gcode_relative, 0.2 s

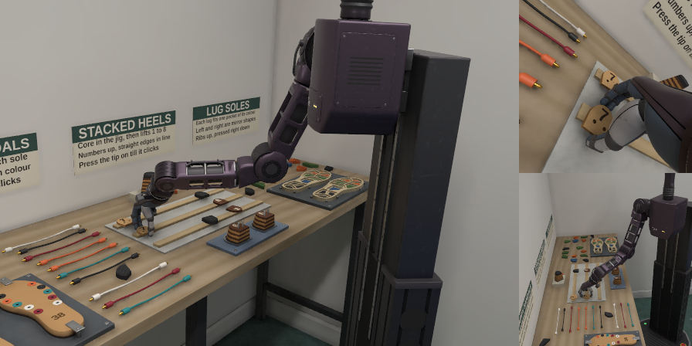R 505 -272 21, -1 0 -100, 61 -80 0, 48, tips 13 8 105, 20 69 105, 5 69 106, -8 34 55, -18 32 50. Base. Camera 363 1028 601, -12 -95 -30, -99 11 5

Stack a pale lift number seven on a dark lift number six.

G91 G1 X0.0 Y0.0 Z0.0 A0.0 B0.0 C0.0 S39.6
M100 (thumb) 0.0 1.9 0.0
M100 (index) 0.0 -2.8 0.0
M100 (middle) 0.0 -3.7 0.0
